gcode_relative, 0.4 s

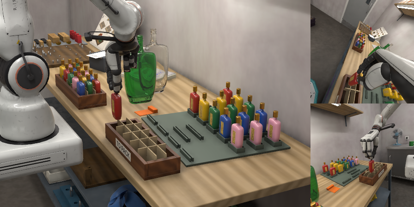R 396 172 201, 2 3 -100, 26 96 4, 5, tips 21 51 176, 34 79 178, 9 77 177, -14 61 79, -31 59 72. Base. Camera -211 -1328 742, 42 84 -35, 89 -45 0

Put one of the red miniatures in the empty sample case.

G91 G1 X-0.4 Y1.5 Z-22.0 A-0.6 B0.4 C0.5 S0.0
